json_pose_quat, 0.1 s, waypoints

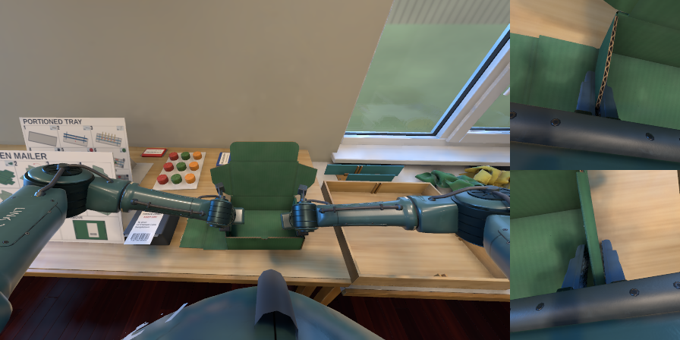R 474 -111 27, 50 -8 -86, 11 -98 15, 20. L 476 124 19, 50 3 -86, 6 -100 0, 3. Base. Camera 112 7 575, 75 6 -66, 8 -100 0
{"right": {"position": [0.474, -0.111, 0.027], "rotation": [0.059, 0.963, 0.072, 0.253], "gripper": 0.020}, "left": {"position": [0.476, 0.124, 0.019], "rotation": [0.008, -0.965, -0.030, -0.262], "gripper": 0.003}, "base": [0.000, 0.000, 0.000]}

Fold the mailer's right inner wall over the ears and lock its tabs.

{"right": {"position": [0.472, -0.111, 0.023], "rotation": [0.027, 0.960, 0.049, 0.275], "gripper": 0.017}, "left": {"position": [0.476, 0.122, 0.018], "rotation": [0.000, -0.965, -0.025, -0.262], "gripper": 0.016}}
